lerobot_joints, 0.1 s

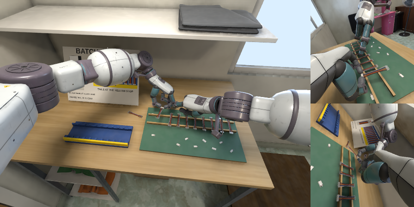R joints 96 63 -94 125 30 -40 27, 660 -166 104, 41 -10 -91, 57 80 17, 0, tips 45 96 117, 40 136 149, 7 49 80. L joints 102 19 -97 62 130 -73 -65, 729 -39 59, -34 3 -94, 21 98 -5, 2, tips 24 -42 133, 27 -74 135, 9 -55 79. Torso joints 469. Base. Head 0 46. Camera 203 0 630, 70 0 -72, 0 -100 0
{"right_j1.pos": 95.9, "right_j2.pos": 63.1, "right_j3.pos": -93.7, "right_j4.pos": 125.0, "right_j5.pos": 29.6, "right_j6.pos": -39.9, "right_j7.pos": 26.9, "right_grip.pos": 0, "right_thumb_x.pos": 44.5, "right_thumb_y.pos": 95.9, "right_thumb_z.pos": 117.2, "right_index_x.pos": 40.1, "right_index_y.pos": 135.9, "right_index_z.pos": 149.5, "right_middle_x.pos": 7.4, "right_middle_y.pos": 49.5, "right_middle_z.pos": 80.0, "left_j1.pos": 102.1, "left_j2.pos": 19.0, "left_j3.pos": -96.8, "left_j4.pos": 61.6, "left_j5.pos": 130.3, "left_j6.pos": -73.2, "left_j7.pos": -64.8, "left_grip.pos": 2, "left_thumb_x.pos": 24.4, "left_thumb_y.pos": -41.7, "left_thumb_z.pos": 132.9, "left_index_x.pos": 27.0, "left_index_y.pos": -73.9, "left_index_z.pos": 135.0, "left_middle_x.pos": 8.9, "left_middle_y.pos": -55.1, "left_middle_z.pos": 78.7, "t1.pos": 468.7, "forward.pos": 0.0, "left.pos": 0.0, "turn_left.pos": 0.0, "pan.pos": -0.1, "tilt.pos": 45.7}

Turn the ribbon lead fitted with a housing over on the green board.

{"right_j1.pos": 95.9, "right_j2.pos": 63.0, "right_j3.pos": -93.7, "right_j4.pos": 124.9, "right_j5.pos": 29.6, "right_j6.pos": -39.9, "right_j7.pos": 26.9, "right_grip.pos": 0, "right_thumb_x.pos": 44.6, "right_thumb_y.pos": 95.7, "right_thumb_z.pos": 116.9, "right_index_x.pos": 40.0, "right_index_y.pos": 135.9, "right_index_z.pos": 149.4, "right_middle_x.pos": 7.4, "right_middle_y.pos": 49.5, "right_middle_z.pos": 79.9, "left_j1.pos": 102.4, "left_j2.pos": 19.1, "left_j3.pos": -96.5, "left_j4.pos": 61.8, "left_j5.pos": 130.3, "left_j6.pos": -73.6, "left_j7.pos": -64.5, "left_grip.pos": 0, "left_thumb_x.pos": 24.4, "left_thumb_y.pos": -46.6, "left_thumb_z.pos": 130.7, "left_index_x.pos": 27.7, "left_index_y.pos": -69.4, "left_index_z.pos": 132.9, "left_middle_x.pos": 8.9, "left_middle_y.pos": -55.1, "left_middle_z.pos": 78.6, "t1.pos": 468.6, "forward.pos": 0.0, "left.pos": 0.1, "turn_left.pos": 0.0, "pan.pos": 0.0, "tilt.pos": 45.7}
